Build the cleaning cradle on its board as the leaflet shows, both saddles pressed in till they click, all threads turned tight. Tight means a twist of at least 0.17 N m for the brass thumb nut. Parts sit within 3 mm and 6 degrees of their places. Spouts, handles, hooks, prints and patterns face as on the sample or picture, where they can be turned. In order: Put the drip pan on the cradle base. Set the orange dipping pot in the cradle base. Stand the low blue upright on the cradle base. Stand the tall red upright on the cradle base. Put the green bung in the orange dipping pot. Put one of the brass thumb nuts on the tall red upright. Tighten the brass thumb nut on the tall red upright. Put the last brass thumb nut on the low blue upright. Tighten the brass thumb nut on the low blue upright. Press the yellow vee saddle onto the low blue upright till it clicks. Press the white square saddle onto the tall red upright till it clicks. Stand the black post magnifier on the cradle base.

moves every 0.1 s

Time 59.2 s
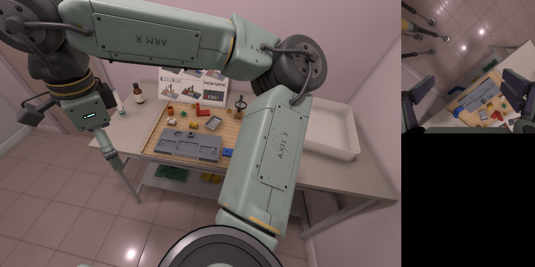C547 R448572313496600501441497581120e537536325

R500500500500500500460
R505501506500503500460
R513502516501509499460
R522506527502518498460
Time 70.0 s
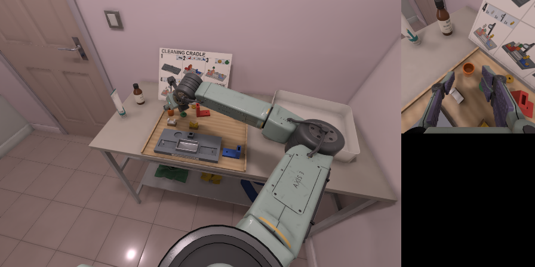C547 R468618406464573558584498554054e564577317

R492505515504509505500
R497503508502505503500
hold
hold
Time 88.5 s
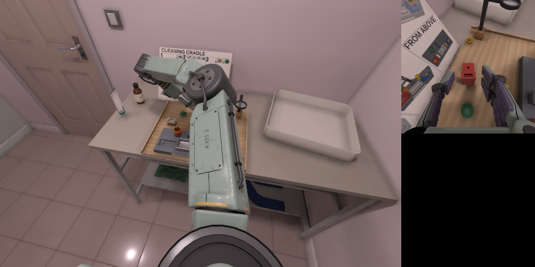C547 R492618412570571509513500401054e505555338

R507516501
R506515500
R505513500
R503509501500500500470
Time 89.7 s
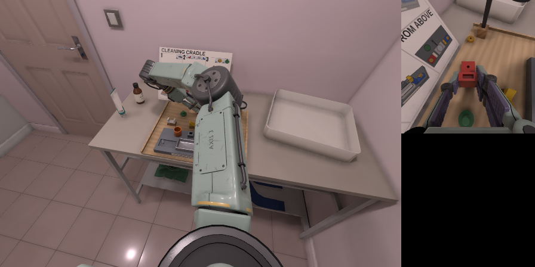C547 R495621412569571513518500402031e509556338

R497481495500480500500
R496482492500476500500
R495485489499474500500e535475486
R494487487499474500500e541487486
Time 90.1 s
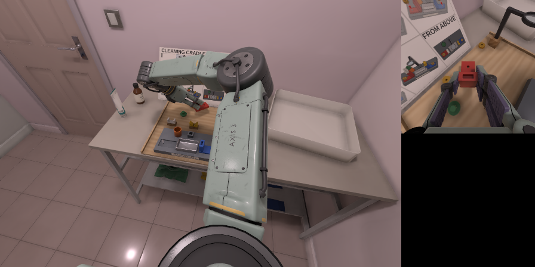C547 R493615408560571537553500415031e522544333

R493489486500474500500e543498487
R493490485500474500500e544504486
R493492485500474500500e544510485
R492493484500474500500e541511484
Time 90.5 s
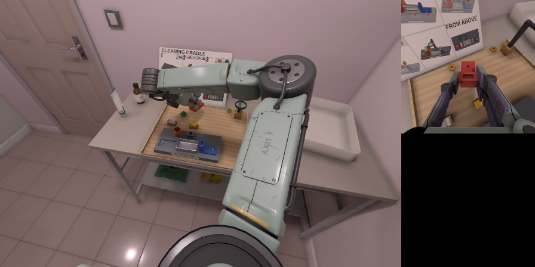C547 R490611403544571555578500438031e540545327

R492493483500474500500e536503481
R492494483500474500500
R492496483499474500500e535504477
R492497482499474500500e537515477
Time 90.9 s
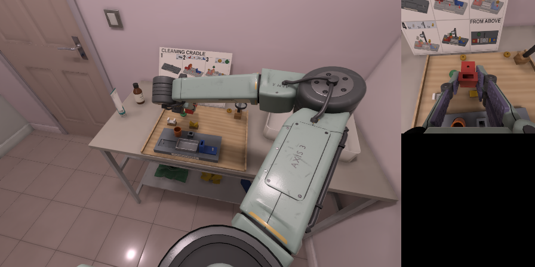C547 R486608394516571569597500477031e556546318

R492497482500473500500
R492497482500473500500
R491497482500473500500
R491499482500474501500
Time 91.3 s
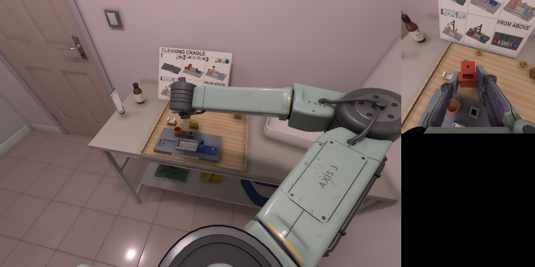C547 R483607388492571570599499512031e569550307

R491500481499474501500
R492500481499473500500
R492500481500473500500e515498476
R492501481500473500500
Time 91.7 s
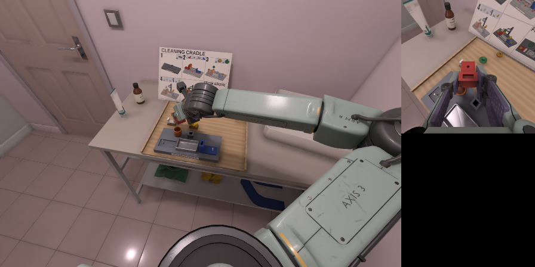C547 R479607378462571560584500554031e578551296

R492502481500474500500
R492503481500474500500
R493503481499474500500
R493504482499474500500
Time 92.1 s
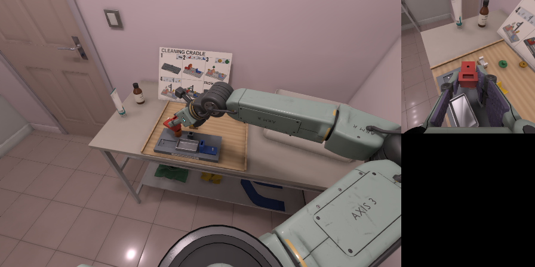C547 R476608370443571541558500582031e582554290

R492506481500473500500
R492508482500473500500
R493510483500475500500
R496512489500483500500
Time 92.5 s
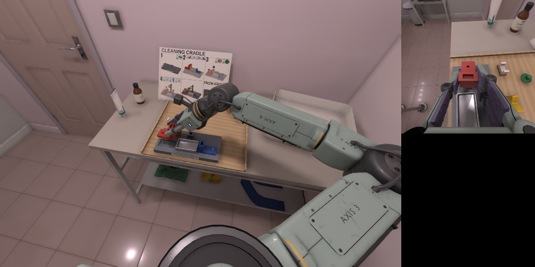C547 R473611363432571520528500596031e583569292

R498513494500491500500
R499509498
hold
hold
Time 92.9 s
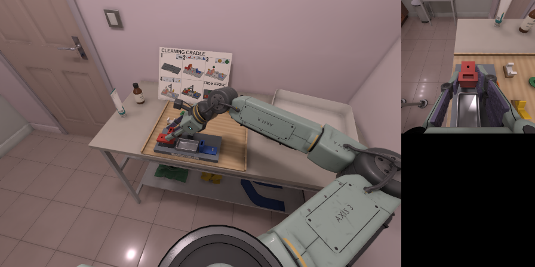C547 R472615362431571514520500598031e583573294

hold
R501501500500499500500
R501502499
R500503499
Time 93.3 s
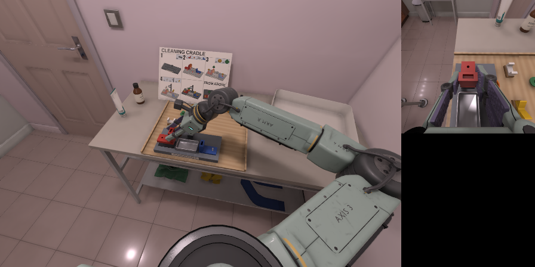C547 R472615361431571514520500598031e583574294

R500504499
R500505500
R500505500
R500505500
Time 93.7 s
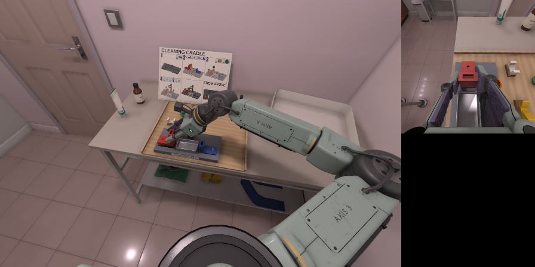C547 R472617361431571514520500598031e583575293

R500505500
R500505500
R500505500
R501505500
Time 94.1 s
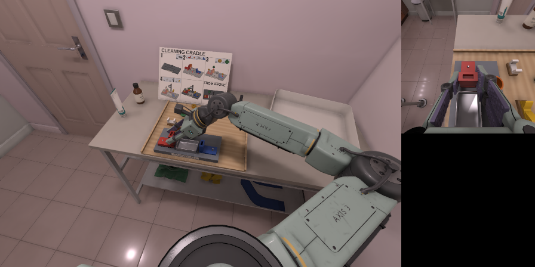C547 R472620361431571514520500598031e583576294

R501506500
R500506500
R500500500
hold
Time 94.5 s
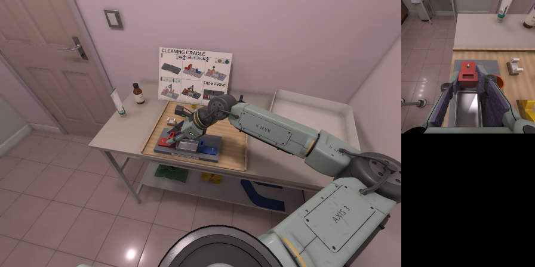C547 R472621361431571514520500598031e583577293

R500500500500500500500
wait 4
R500499500
R501498500
R501499500
R501502500
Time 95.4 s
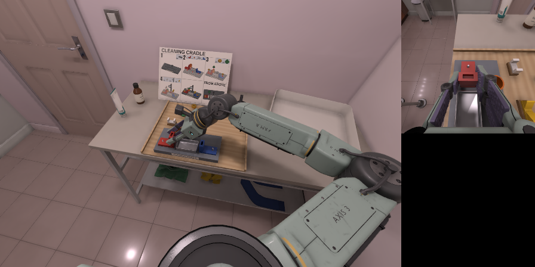C547 R472620361431571514520500598031e583577293

R500504500
R500505500
R500500500
hold
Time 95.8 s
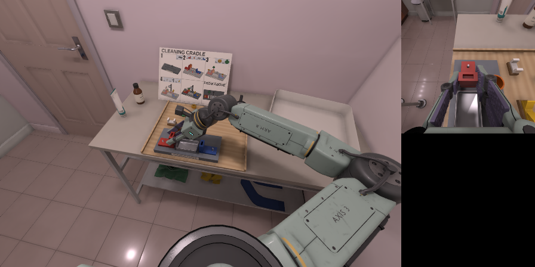C547 R472621362430571514520500598031e583577293

hold
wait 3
R501499500
R501498501
R501499501
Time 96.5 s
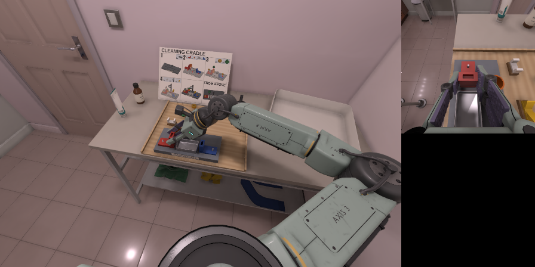C547 R473620362431571514520500598031e583577293

R500501500
R500504500
R500505500
R500500500
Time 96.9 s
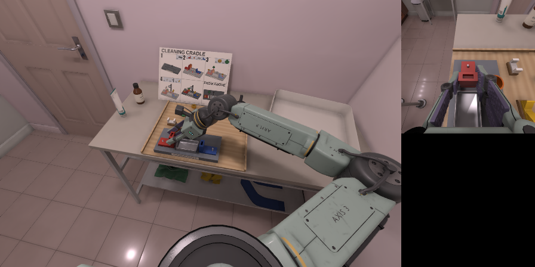C547 R472621362430570514520500598031e583577294

hold
hold
hold
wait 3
R501499499
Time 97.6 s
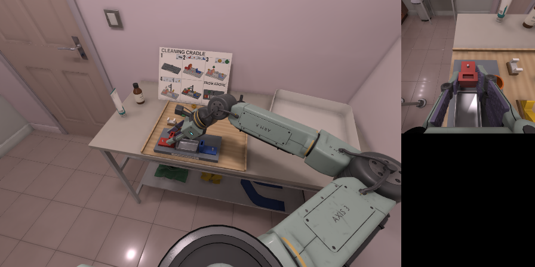C547 R472621362431571514520500598031e583577293

R501498499501500500500
R501500499
R501502500
R501504500
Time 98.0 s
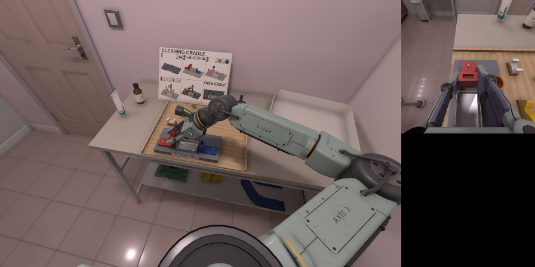C547 R472621361430570514520499598031e583577293

R500500500500500500500
hold
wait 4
R501500500
R501499501
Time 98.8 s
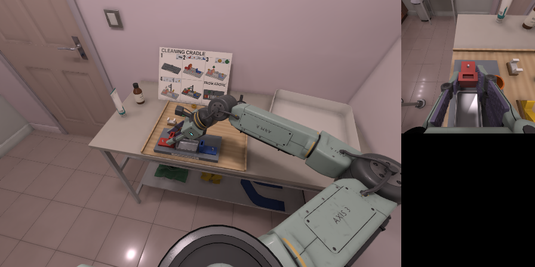C547 R472621361430570514520499598031e583577293

R501498501499500499500
R501500501
R501502500
R501504499
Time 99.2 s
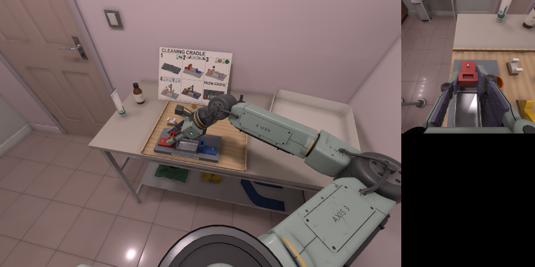C547 R472621362431571514520500598031e583577293

R500500500500500500500
R501500500
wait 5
R500499499
R500498499
R500500499
